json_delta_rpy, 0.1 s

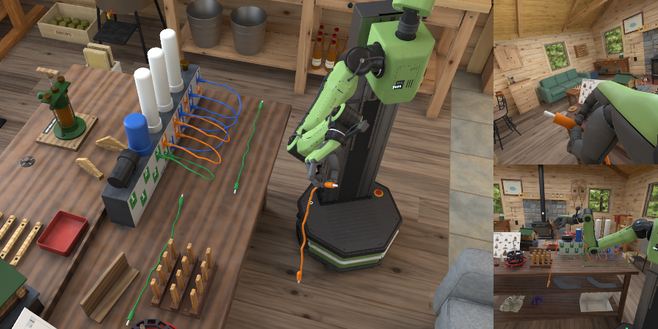R 576 -421 1263, 80 -5 -60, 12 -96 24, 0, tips 18 38 105, 19 53 107, 7 45 63, -10 43 56. Base. Camera 1353 -774 2345, -64 11 -76, 17 99 0

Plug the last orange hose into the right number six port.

{"arm": {"position": {"x": 5.1, "y": 21.9, "z": 13.0}, "rotation": {"roll": 0.4, "pitch": -1.6, "yaw": 3.0}}}
